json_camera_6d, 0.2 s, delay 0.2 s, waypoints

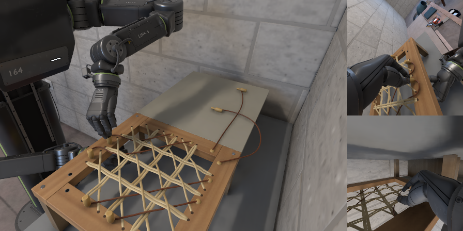R -136 122 563, 64 -18 -75, 77 13 63, 6, tips 13 26 105, 13 53 106, 5 36 62, -8 34 55, -18 33 50. L -169 46 528, 13 84 52, 22 -54 81, 0, tips 10 -35 105, 14 -44 106, 5 -36 60, -8 -34 53, -18 -33 48. Base. Camera 1261, 3 -83 -56
{"right": {"position": [-0.136, 0.122, 0.563], "rotation": [0.019, 0.976, -0.217, 0.768, 0.125, 0.628], "gripper": 0.006, "thumb": [0.013, 0.026, 0.105], "index": [0.013, 0.053, 0.106], "middle": [0.005, 0.036, 0.062], "ring": [-0.008, 0.034, 0.055], "little": [-0.018, 0.033, 0.050]}, "left": {"position": [-0.169, 0.046, 0.528], "rotation": [-0.967, -0.004, 0.255, 0.217, -0.540, 0.813], "gripper": 0.000, "thumb": [0.010, -0.035, 0.105], "index": [0.014, -0.044, 0.106], "middle": [0.005, -0.036, 0.060], "ring": [-0.008, -0.034, 0.053], "little": [-0.018, -0.033, 0.048]}, "base": [0.000, 0.000, 0.000]}

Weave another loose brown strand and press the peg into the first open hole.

{"right": {"position": [-0.061, 0.133, 0.550], "rotation": [0.021, 0.976, -0.219, 0.769, 0.124, 0.627], "gripper": 0.006, "thumb": [0.013, 0.026, 0.105], "index": [0.013, 0.053, 0.106], "middle": [0.006, 0.036, 0.062], "ring": [-0.008, 0.034, 0.055], "little": [-0.018, 0.033, 0.050]}, "left": {"position": [-0.142, 0.006, 0.518], "rotation": [-0.990, 0.062, 0.123, 0.071, -0.537, 0.841], "gripper": 0.000, "thumb": [0.013, -0.027, 0.105], "index": [0.014, -0.051, 0.105], "middle": [0.005, -0.036, 0.062], "ring": [-0.008, -0.034, 0.054], "little": [-0.018, -0.033, 0.049]}, "base": [0.000, 0.000, 0.000]}
